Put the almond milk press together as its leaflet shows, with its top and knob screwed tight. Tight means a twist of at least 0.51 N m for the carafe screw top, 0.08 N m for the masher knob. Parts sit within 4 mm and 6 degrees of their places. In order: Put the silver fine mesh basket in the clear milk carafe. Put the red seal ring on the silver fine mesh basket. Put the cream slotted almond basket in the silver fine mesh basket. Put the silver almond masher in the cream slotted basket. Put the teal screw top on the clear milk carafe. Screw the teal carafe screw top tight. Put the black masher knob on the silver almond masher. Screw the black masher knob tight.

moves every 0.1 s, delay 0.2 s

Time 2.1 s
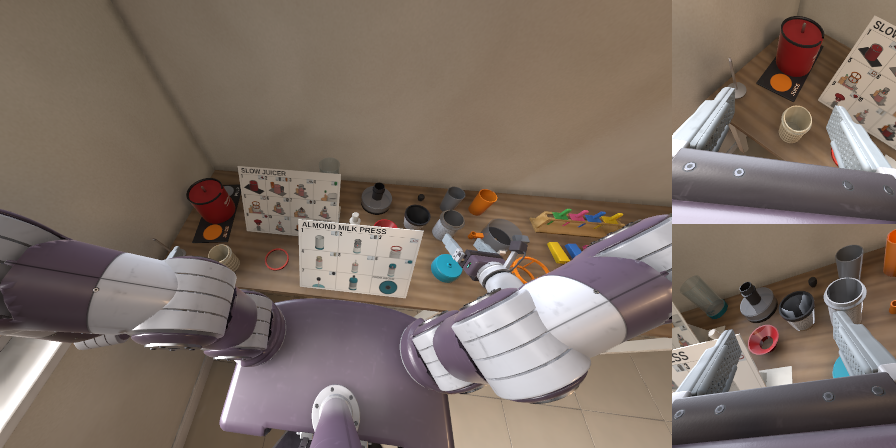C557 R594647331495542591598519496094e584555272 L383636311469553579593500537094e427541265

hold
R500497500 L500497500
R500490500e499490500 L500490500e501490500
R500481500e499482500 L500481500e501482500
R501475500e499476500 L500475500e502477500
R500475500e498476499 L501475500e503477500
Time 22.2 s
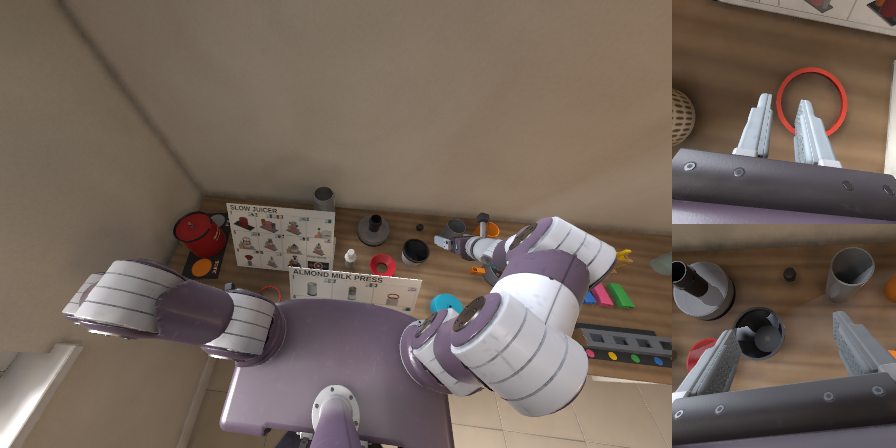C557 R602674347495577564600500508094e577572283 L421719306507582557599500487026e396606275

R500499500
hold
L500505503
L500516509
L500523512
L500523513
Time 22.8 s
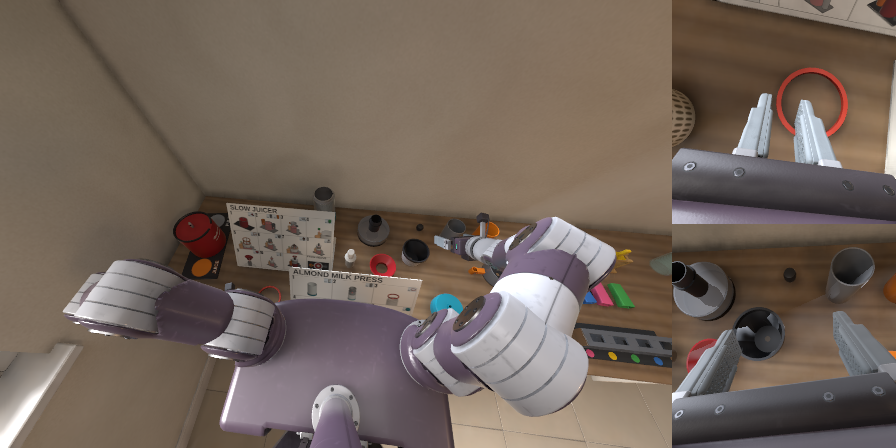C557 R602674347495577564600500508094e577572283 L420720307507582557599500487026e396607276

L501519512
L501516511
L501511508
L501505503
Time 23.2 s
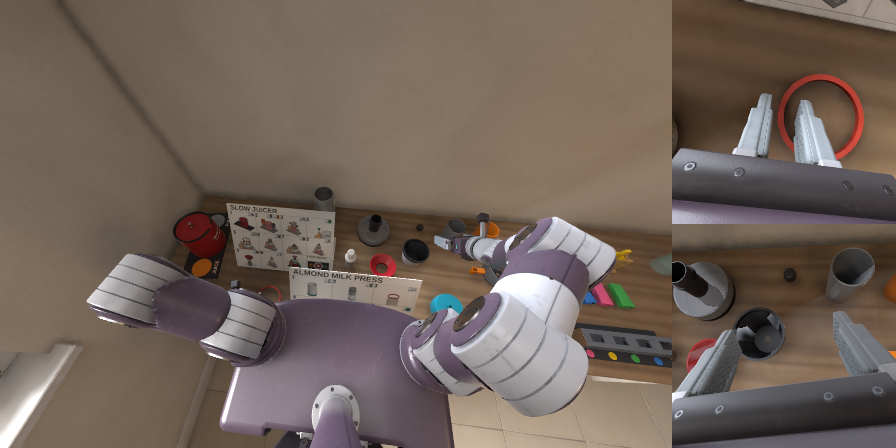C557 R602674347495577564600500508094e577572282 L421729312508582557599500487026e397616283

hold
hold
hold
L500500500500500500474
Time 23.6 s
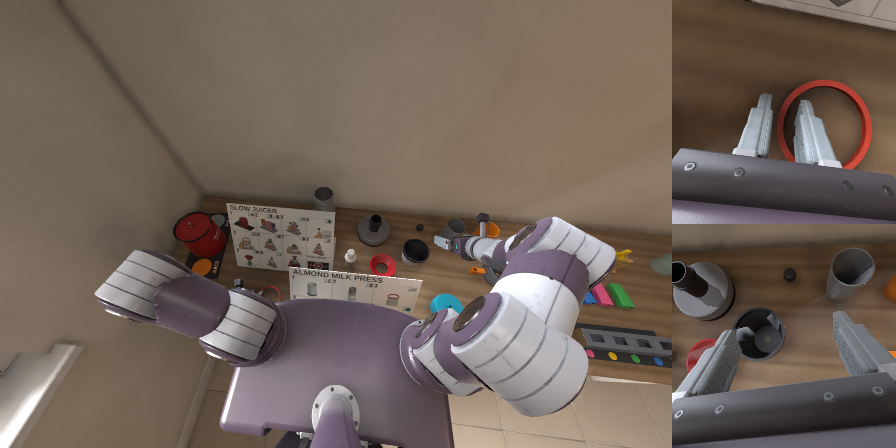C557 R602674347495577564600500508094e577572282 L421733314508582557599500487026e398619286

hold
hold
hold
hold
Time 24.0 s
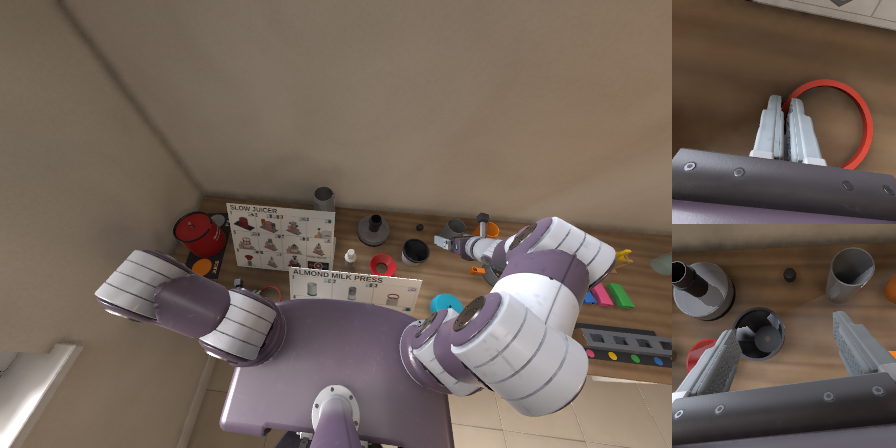C557 R602674347495577564600500508094e577572283 L421733314507582557599500487005e398619286

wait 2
L501486500
L501473502
L504463506500501500500
L508458512500503500500
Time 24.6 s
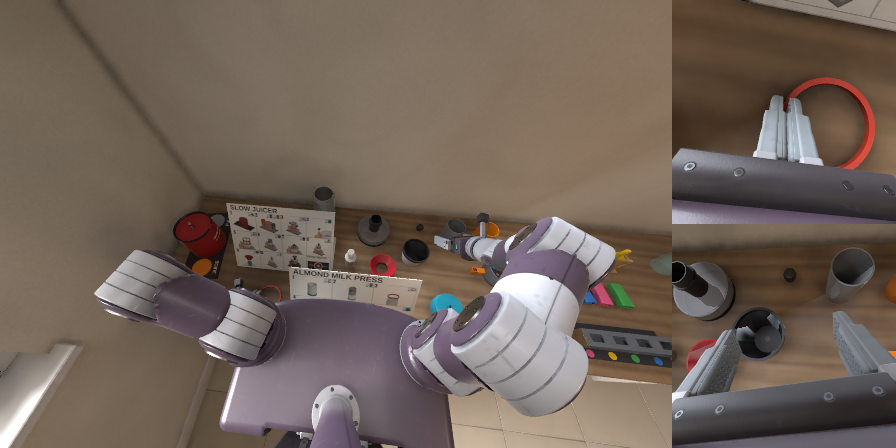C557 R602674347495577564600500508094e577572283 L421731314507582557599500487005e399617286

L511453518500504500500
L512451522501504499500
L513451523501504499500e521450522
L514450523501505499500
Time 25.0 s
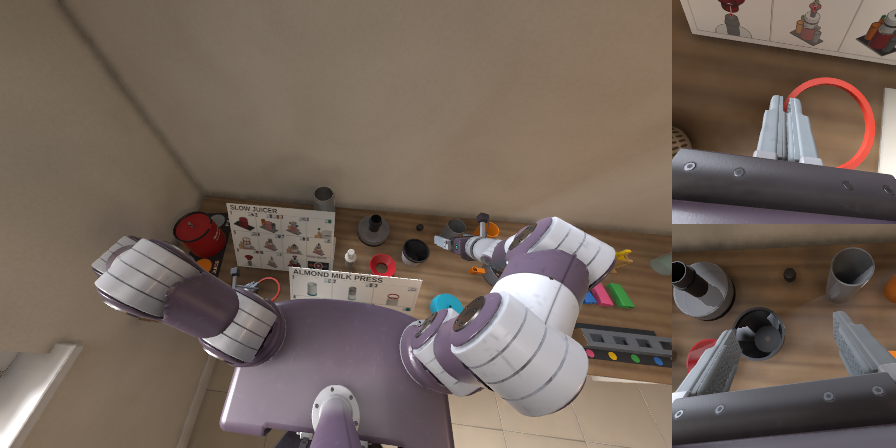C557 R602674347495577564600500507094e577573283 L423714318508582556599501484005e403599293

L514450523501505499500
L514451523501505499500
L514450523501505499500
L514450523501505499500
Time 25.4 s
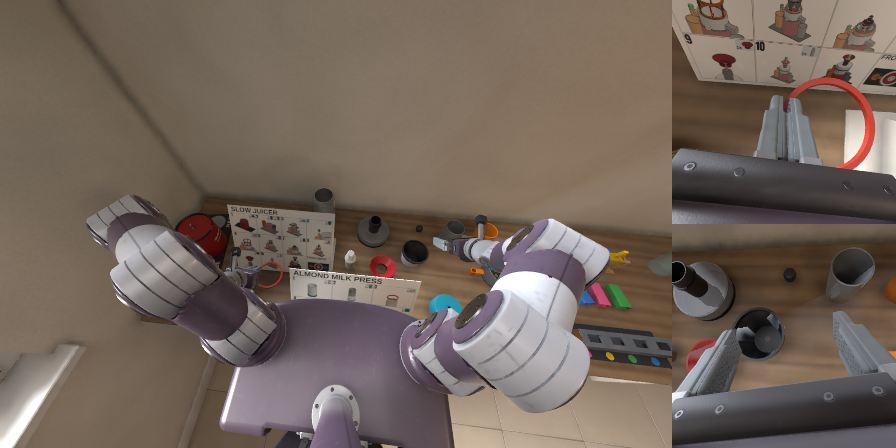C557 R602677347495577564600500508094e578574283 L428696328512582556598500479005e413580301

L514450524501505499500
L515452525501505499500
L517455528500505499500
L518459532500505499500
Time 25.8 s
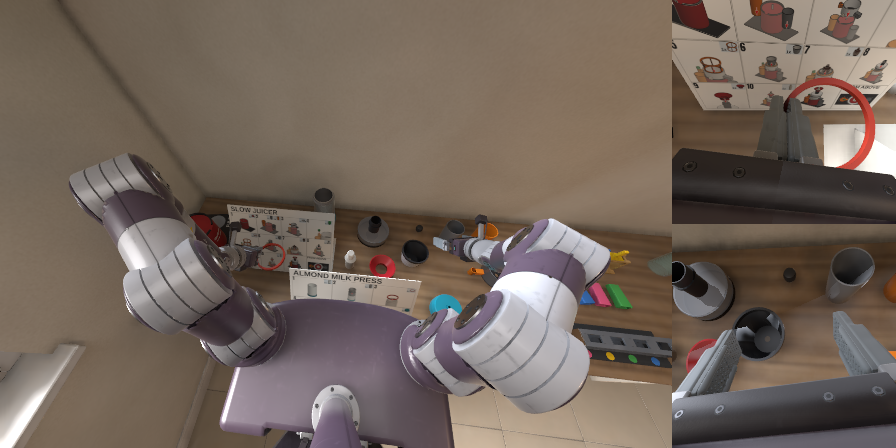C557 R602676347495577564600500508094e577574283 L434675337515582555596500473005e427559301

L521464537500505499500
L523470541501505499500
L524477544501504500500
L524484546501504500500
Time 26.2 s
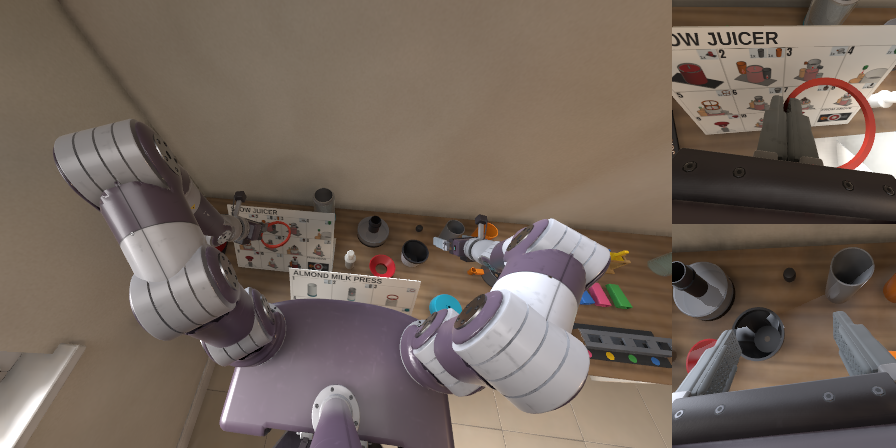C557 R602676347495577564600500507094e577574283 L441658351519582553594500467005e439545299

L525490548500504499500
L526494548500503499500
L526497548501503500500
L526500548502503500500
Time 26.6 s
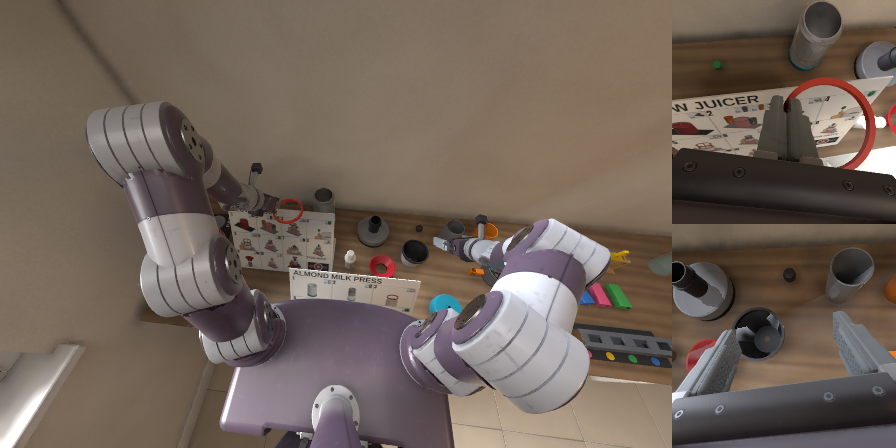C557 R602676347495577564600500507094e577574283 L451652370522583552592500461005e446544306

L525504548501503499500
L525510547501503499500
L523518544501503500500
L521524542
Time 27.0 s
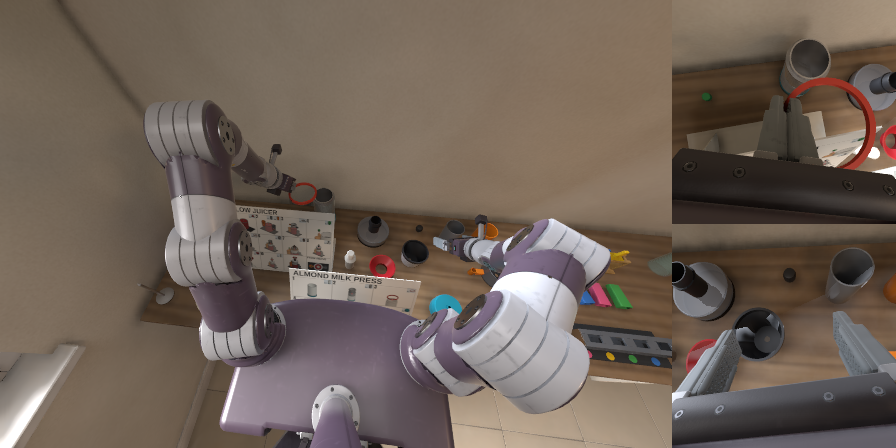C557 R602676347495577564600500507094e577574283 L462653390524583551590500457005e451550318

L519531538501499500500
L517537533501497500500
L513542527501497500500
L510543522502497499500
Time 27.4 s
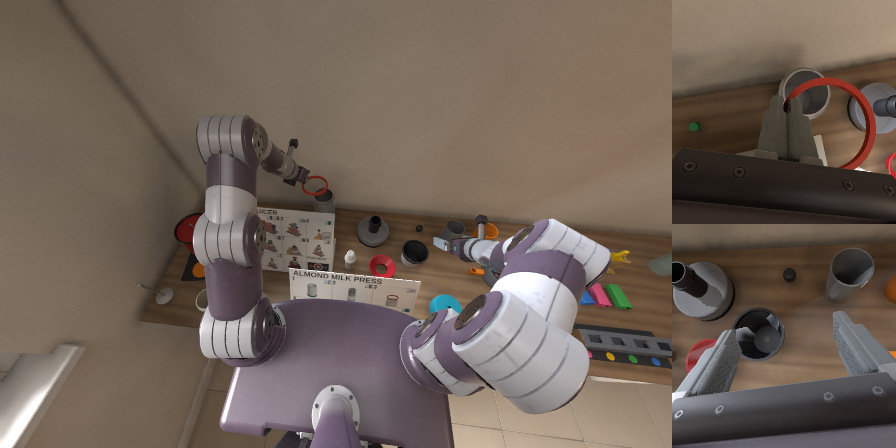C557 R602676347495577564600500507094e577574282 L471663407525583550590500456005e456564331

L508537517502497499500
L505527512501498500500
L502514506
hold
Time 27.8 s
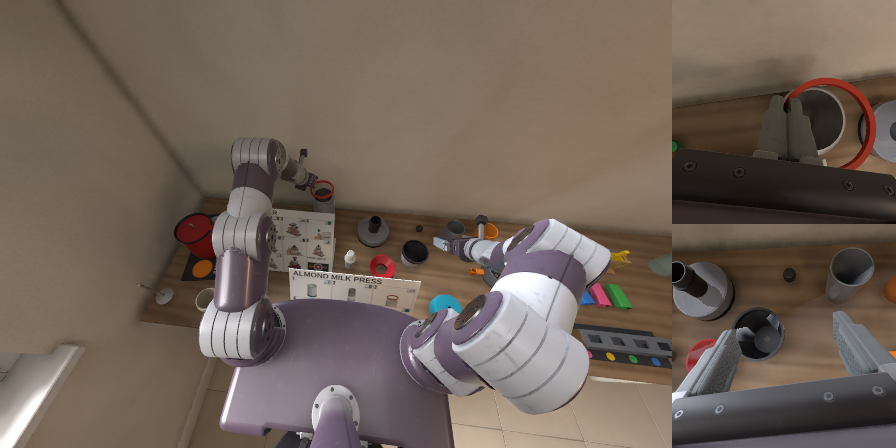C557 R602676346495577564600500508094e577574282 L476681417523582552591500459005e459582340

hold
L499499498
hold
hold
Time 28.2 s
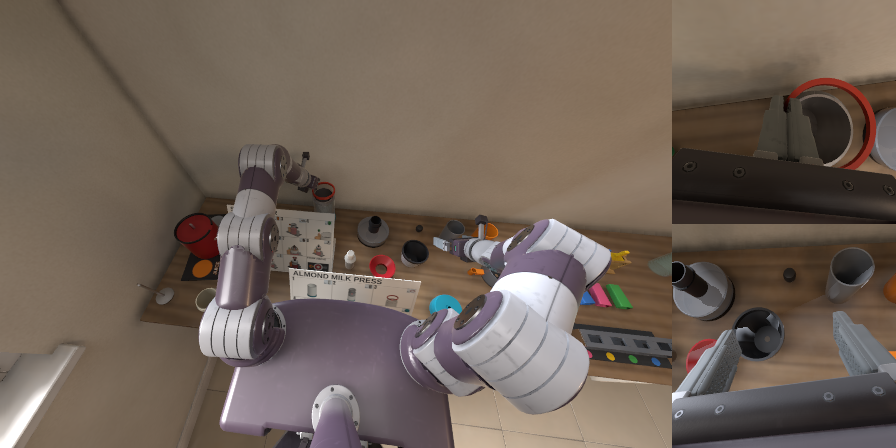C557 R602676346495577564600500508094e577574282 L476685419523582552592500460005e460586341

hold
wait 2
L499498498
hold
L499499498
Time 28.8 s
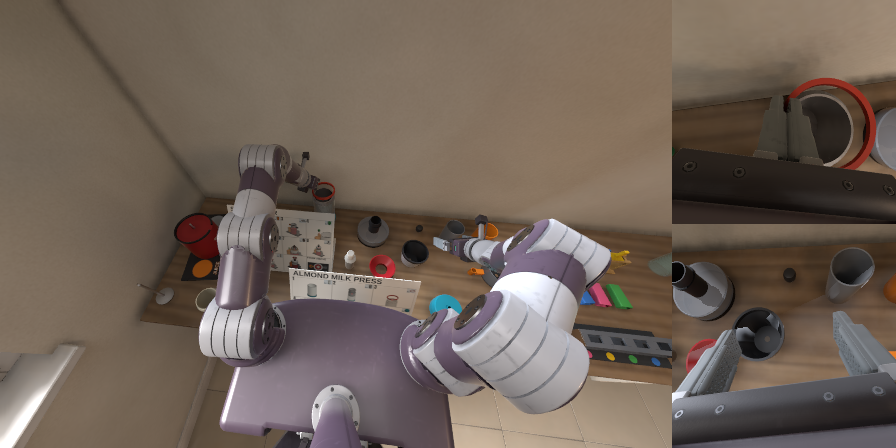C557 R602676346495577564600500508094e577574282 L476685419523582552592500460005e460586341

hold
hold
L500502498504500505500
L500505496508500509500
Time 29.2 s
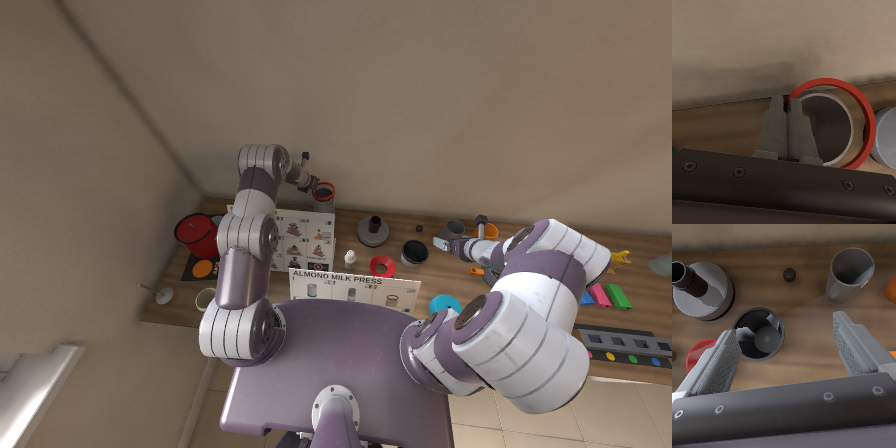C557 R602676346495577564600500508094e577574282 L476685418523582552592500460005e460586341

L500508494506500508500
L499508494
L499508496
L499507498
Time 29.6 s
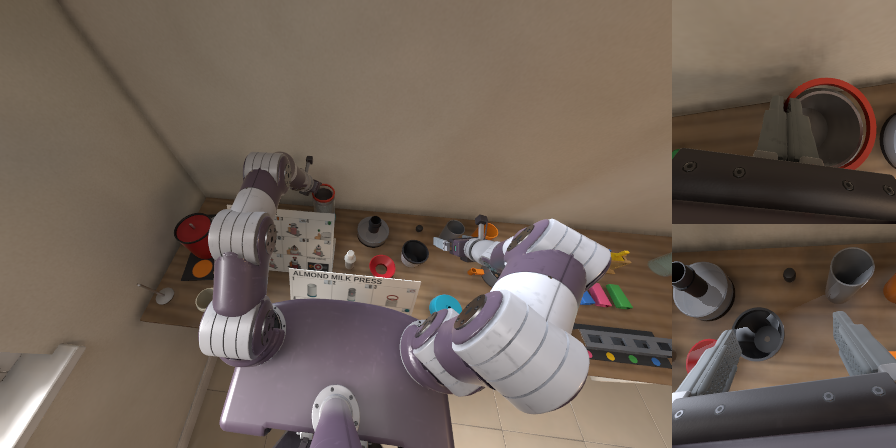C557 R601676346495577564600500508094e577574282 L476687418515580558591511460005e462588338

L499505498
hold
hold
L500500498500500500514
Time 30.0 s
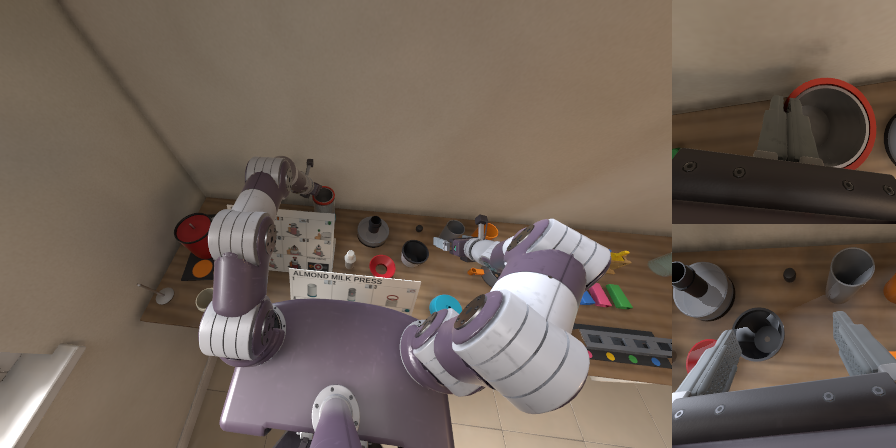C557 R602676346495577564600500508094e577574282 L476690417515580558591511460005e463591337

hold
hold
L499499499
L499497499
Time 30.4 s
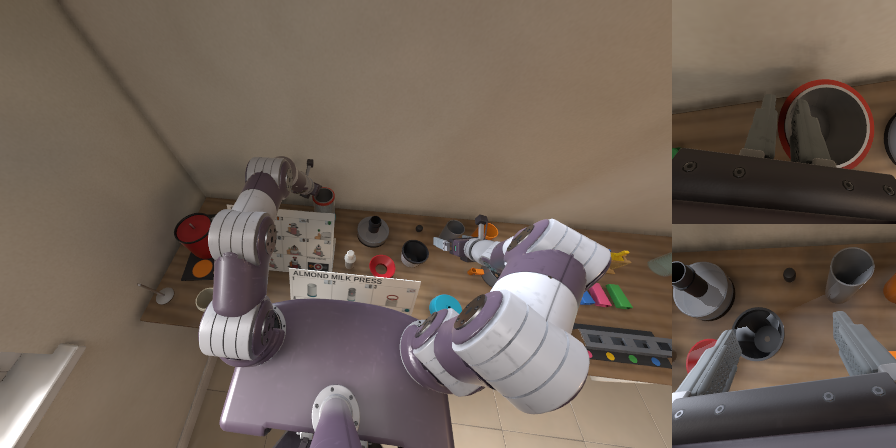C557 R602676346495577564600500508094e577574282 L476690417515580558591511460019e463591338

L498487496
L497475494500500500540
L494465489500499500540
L491460484499499499540
L486456477499499499535
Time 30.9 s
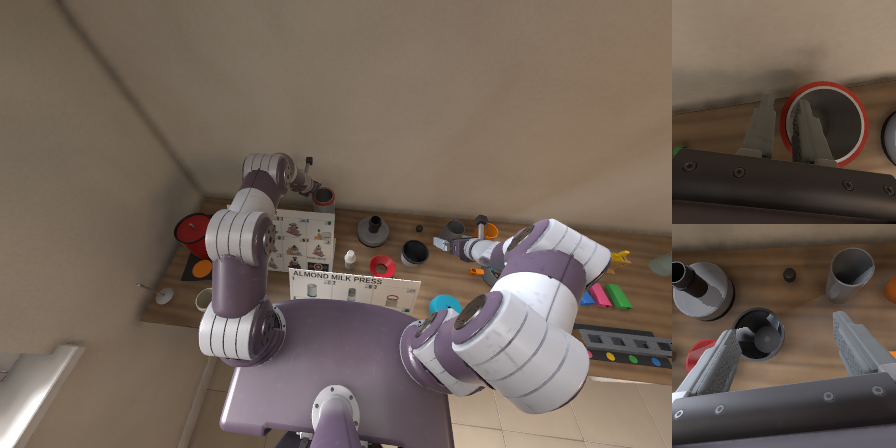C557 R602676346495577564600500508094e577574282 L476685416515580558591511460037e462586336

L481456472499499499500
L477461467499498499500
L473468462499498499500
L469476457499495499500e486469469
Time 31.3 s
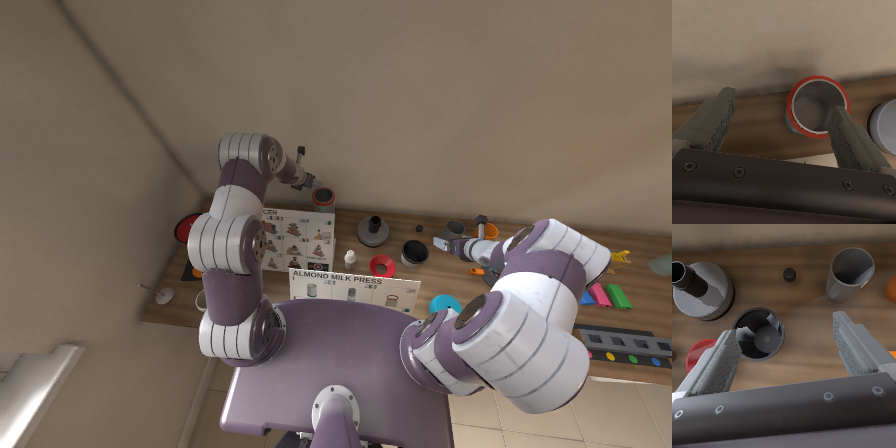C557 R601676346495577564600500508094e577574282 L470667408515580558592510462094e459569329

L467484455499491499500
L465491454498488499500
L465495453498488499500
L465498452499489499500
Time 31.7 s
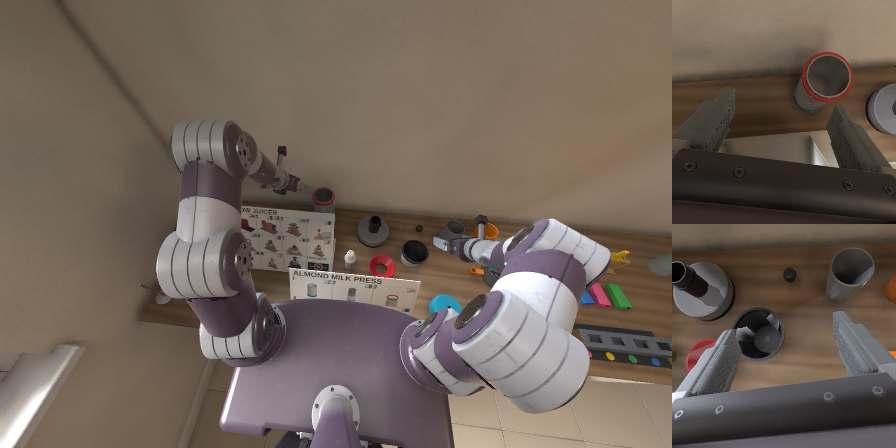C557 R602676347495577564600500508094e577574283 L458657392512580559595509469094e453556315

L465500453499490499500
L464500453499490499500
L464500453499490499500
L465502453499489499500
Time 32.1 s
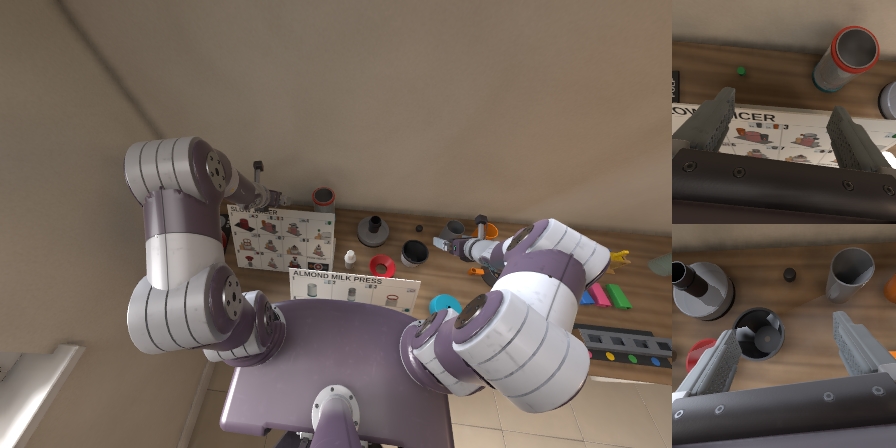C557 R602676347495577564600500508094e577574283 L444655373504580559598507484094e449552299

L465504453499489500500
L464507453498489500500
L465510453498489499500
L465515455499488499500
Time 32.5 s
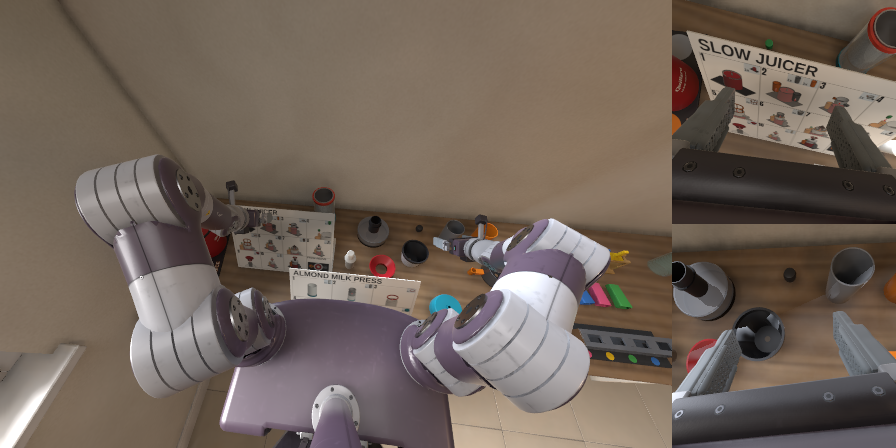C557 R602676347495577564600500508094e577574283 L430656354497581559600505499094e446550287

L465519456500486500500
L466523457499484500500
L468527458499484500500
L469531460500484499500
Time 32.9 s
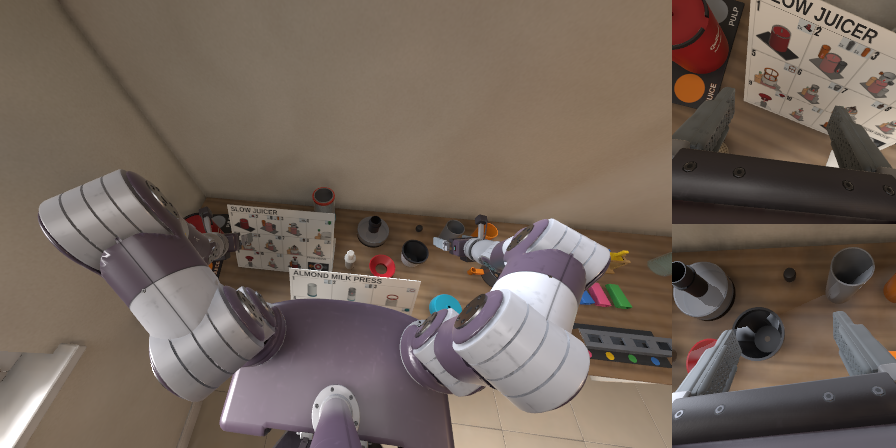C557 R602676347495577564600500508094e577574283 L416662336489581558599503515094e441551282

L470533461500484500500
L470535461499484500500
L471536462499484500500
L472536462499484500500
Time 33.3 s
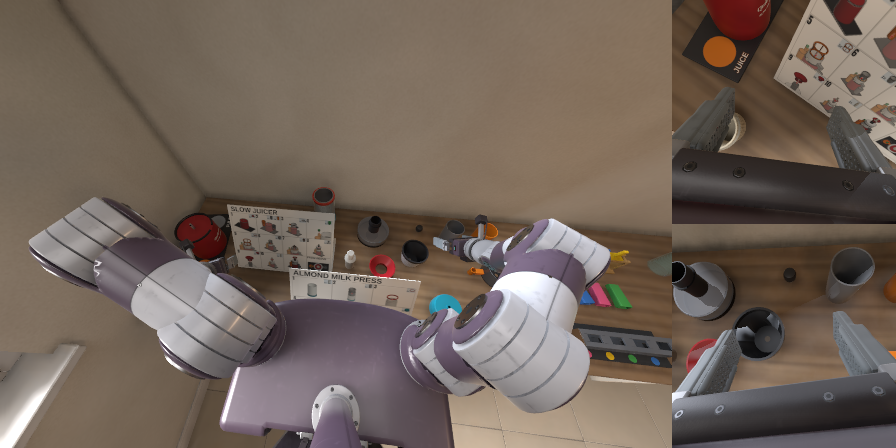C557 R602676347495577564600500508094e577574283 L403674319478581554593501536094e431560279

L473535463499484500500
L477529468499487500500
L483522475499489500500
L490512485
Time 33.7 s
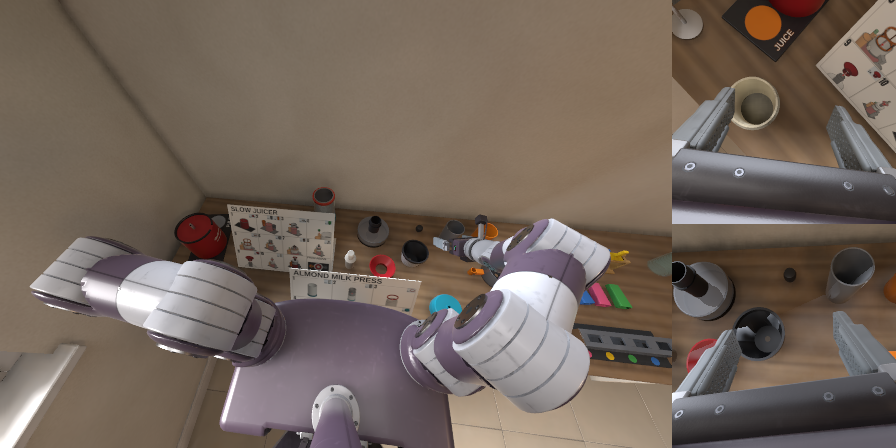C557 R602676347495577564600500508094e578574283 L392689305468581548583500555094e420574274

hold
hold
L501500499500499500500
L500500499
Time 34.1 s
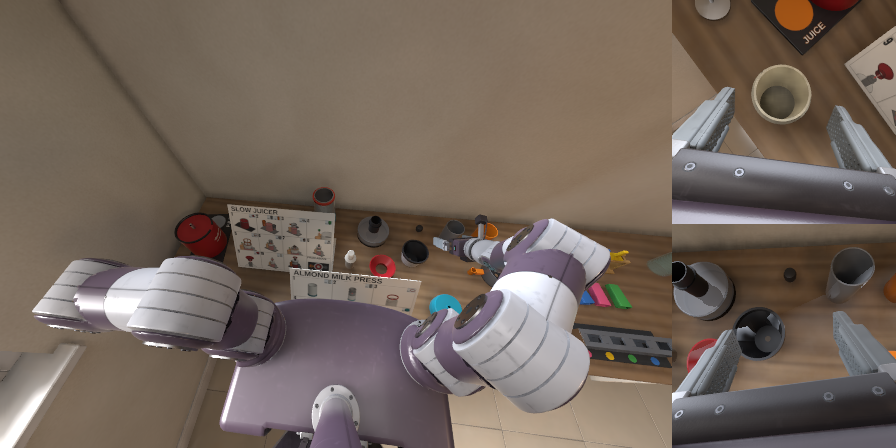C557 R602676347495577564600500508094e578574283 L387696298464582545578500563094e417580270

hold
hold
hold
L501499501
